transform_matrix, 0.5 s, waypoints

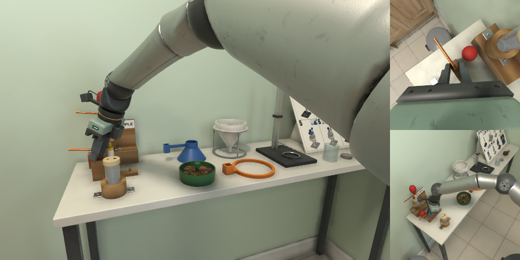R 754 211 80, 20 36 -91, 87 -50 0, 22. Base. Camera 80 143 316, 91 -32 -25, -33 -94 1
matrix: 0.458 0.865 0.204 0.754 0.789 -0.501 0.356 0.211 0.410 -0.002 -0.912 0.080; gripper: 0.022
base: 0.000 0.000 0.000

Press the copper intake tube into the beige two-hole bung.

matrix: 0.458 0.865 0.204 0.754 0.788 -0.502 0.356 0.211 0.411 -0.002 -0.912 0.080; gripper: 0.000
